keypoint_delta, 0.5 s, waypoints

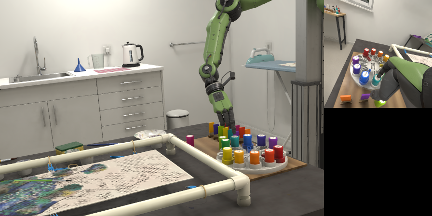R 225 355 1262, 25 97 3, -2 3 -100, 26, tips 15 19 124, 15 76 126, 7 44 74, -10 40 66. Base. Camera 450, -2 21 98, 100 7 0

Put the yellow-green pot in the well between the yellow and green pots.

R468517531494505471490497480t500499500i500500500m500500499r500500500 B500500500
